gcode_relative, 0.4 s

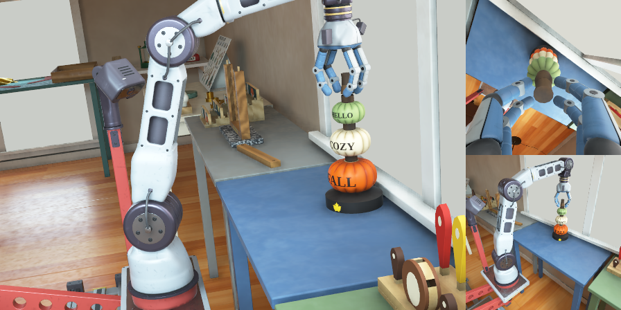R 751 -105 277, -1 1 -100, 58 -82 -1, 34, tips 18 -25 147, 18 25 146, -18 25 147, -18 -24 146. Camera 315 -1431 512, 13 96 -25, 98 -16 -11

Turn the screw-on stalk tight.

G91 G1 X13.3 Y-6.0 Z0.1 A0.2 B-0.3 C50.2 S33.7
M100 (ring) 0.0 -1.1 0.2
